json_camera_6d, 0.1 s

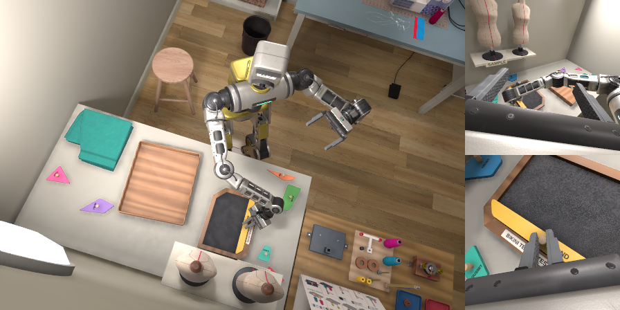R 67 338 1592, -63 53 56, -49 -84 25, 13. L 338 -78 1290, -85 52 -9, -53 -80 30, 110. Base. Camera 1648, 10 -34 -94
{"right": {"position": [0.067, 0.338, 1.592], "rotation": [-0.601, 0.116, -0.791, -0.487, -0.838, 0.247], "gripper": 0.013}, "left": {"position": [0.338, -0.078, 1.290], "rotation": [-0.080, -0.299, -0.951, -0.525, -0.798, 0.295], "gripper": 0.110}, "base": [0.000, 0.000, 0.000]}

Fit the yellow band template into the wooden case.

{"right": {"position": [0.068, 0.341, 1.596], "rotation": [-0.600, 0.116, -0.791, -0.480, -0.844, 0.240], "gripper": 0.000}, "left": {"position": [0.338, -0.078, 1.290], "rotation": [-0.080, -0.299, -0.951, -0.525, -0.798, 0.295], "gripper": 0.110}, "base": [0.000, 0.000, 0.000]}
